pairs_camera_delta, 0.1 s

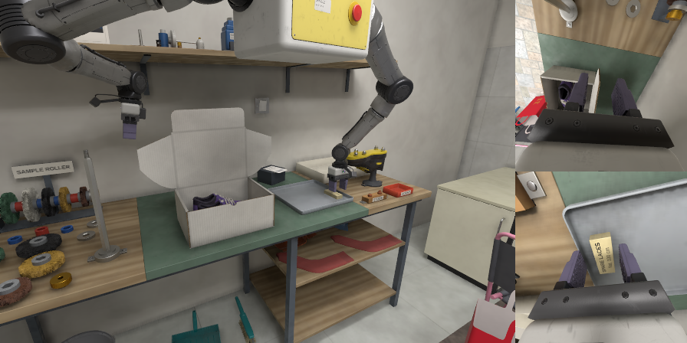R 378 75 1221, 1 95 30, -89 14 -44, 54. L -437 -127 883, -14 96 23, -45 -27 85, 40. Base. Camera 499, -1 -95 -30

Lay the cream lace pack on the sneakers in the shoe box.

R: position x=+0 y=+24 z=+8 rotation rx=+0.1 ry=+0.0 rz=-0.1 | L: position x=+0 y=+0 z=+0
